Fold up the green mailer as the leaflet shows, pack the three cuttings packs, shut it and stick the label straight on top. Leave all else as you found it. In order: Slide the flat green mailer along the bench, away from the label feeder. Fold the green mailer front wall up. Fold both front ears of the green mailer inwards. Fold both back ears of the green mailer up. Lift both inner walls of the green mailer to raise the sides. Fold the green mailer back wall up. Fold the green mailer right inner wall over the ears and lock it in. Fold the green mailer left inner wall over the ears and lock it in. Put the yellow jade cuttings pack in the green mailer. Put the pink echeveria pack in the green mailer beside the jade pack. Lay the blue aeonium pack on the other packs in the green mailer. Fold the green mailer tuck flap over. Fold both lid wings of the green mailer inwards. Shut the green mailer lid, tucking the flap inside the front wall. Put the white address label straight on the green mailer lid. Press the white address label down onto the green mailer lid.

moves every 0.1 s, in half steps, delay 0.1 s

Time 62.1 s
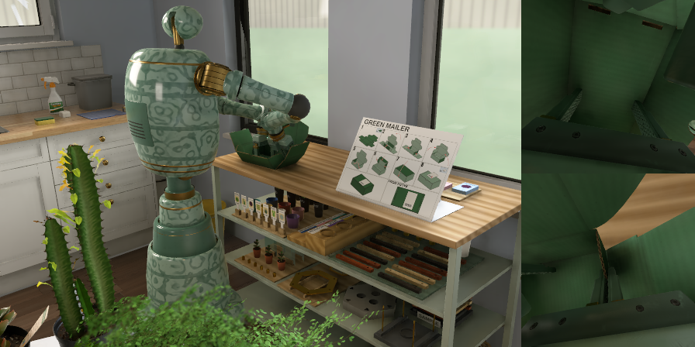C519 R525671796532588534572500431003e532598714 L499679814500600500429500429089e433611840

hold
hold
L499498504
L499480504499496501511
L497448500
L493422501500500500515
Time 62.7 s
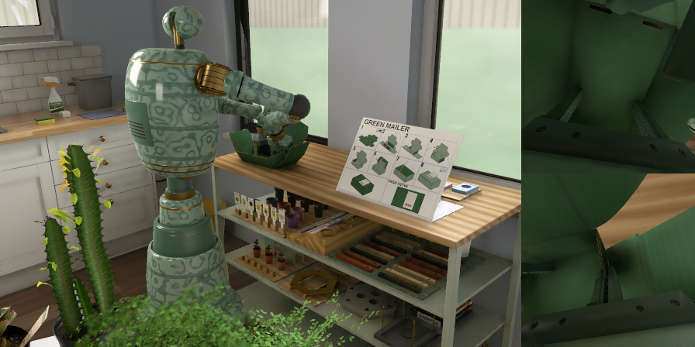C519 R525672796532588534572500431003e532598714 L499677814500600500430499428094e433610841

L486408506501504499500
L474408514501506499500
L449438534501510496500
L427474555501512493500
L422494560500510492500
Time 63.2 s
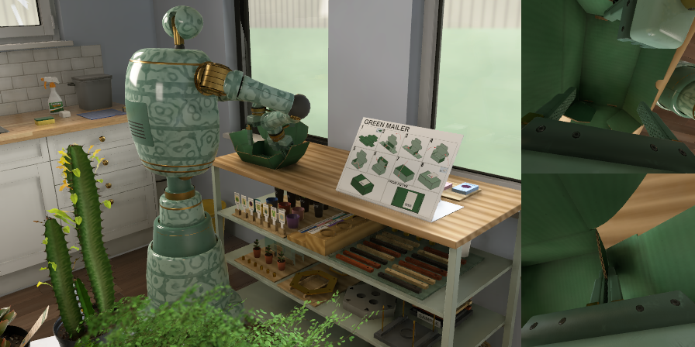C519 R525672796532588534572500431003e532598714 L492656818503600501427502431109e428600853

L433498552499508493500
L462498529
L487500510500502500500
hold
hold
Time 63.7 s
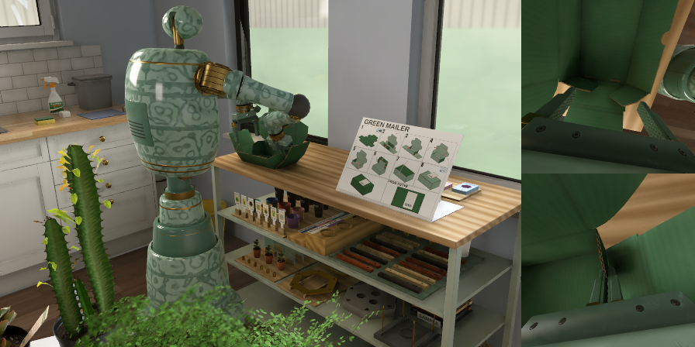C519 R525672796532588534572500431003e532598714 L478655828508600500423506436109e411600863

hold
hold
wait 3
R500504500500500500490 L497510500501500499500
L494520497503502497500e492522494
L493526496503502497500
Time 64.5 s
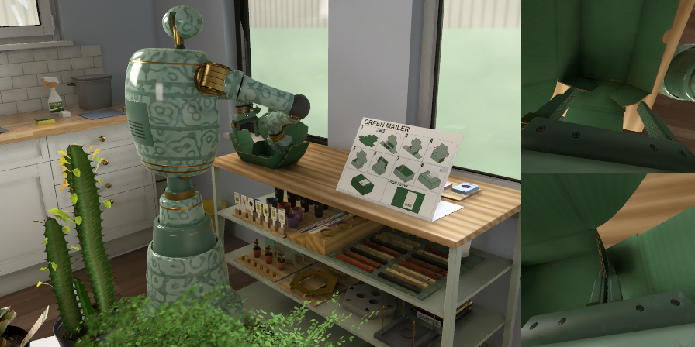C519 R525672796532588534572500431003e532598714 L478657828508600501423507436109e411601863

L496524496503500497500
L506516503499500501500
L515516510493498507500
L522516517491496508500
R500504500499498501528 L522516517493498507500
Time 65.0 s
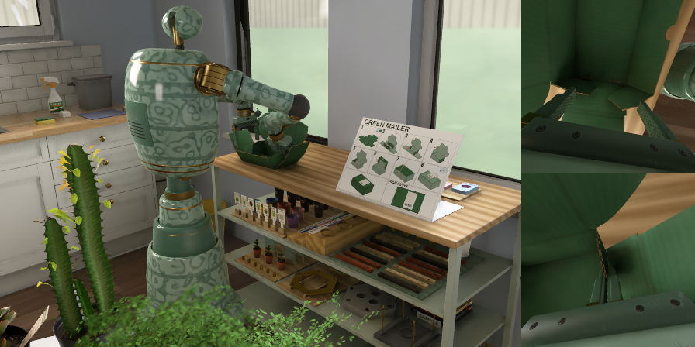C519 R525672796532588534572500431002e532598714 L479660829505600498423502436110e411604862

L514514511497498503500
hold
L500514500
R499496501
R492478494
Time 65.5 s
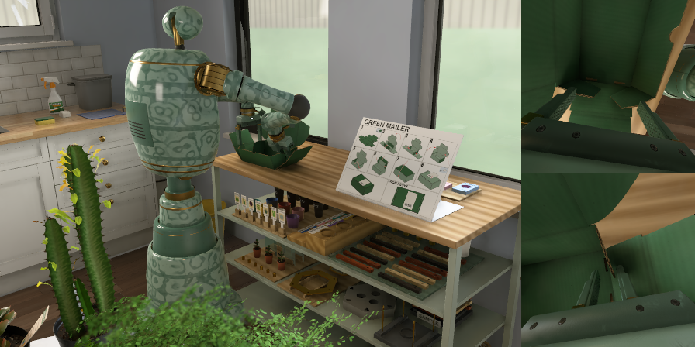C519 R525672796532589534573500431030e532598714 L481661831503600495423499436109e414603861

R487458487499500501515
R492444489491502508500e514458500
R494436494484504515500
R497432497480504520500
R497432497477502522500
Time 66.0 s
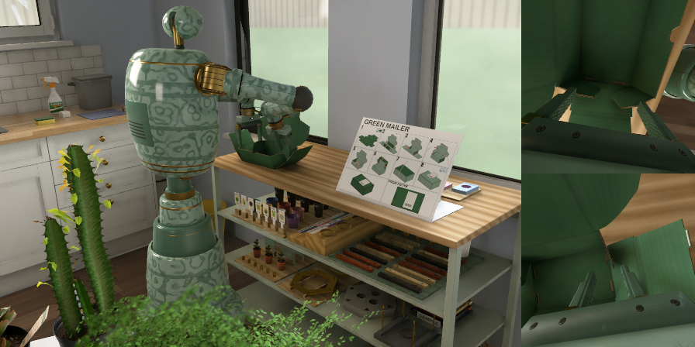C519 R523659793525593526572500430045e535590714 L481661831503600495423499436109e413603861

R496436499479502521500
R500446494484502518500
R519470476493500518500
R540496458503500520500
R554508441508500523500
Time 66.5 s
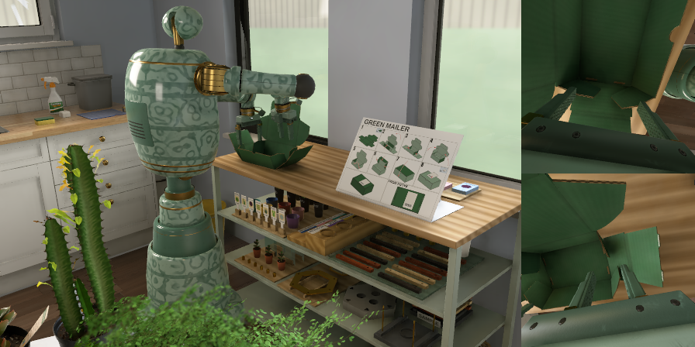C519 R525646789508599514571504430045e537579714 L481661831503600495423499436109e413603861

R560508433511498526500 L499514499499500501500
R564508431511498526500
R566510430511498526500
R564510431511498526500
R561512434511498526500
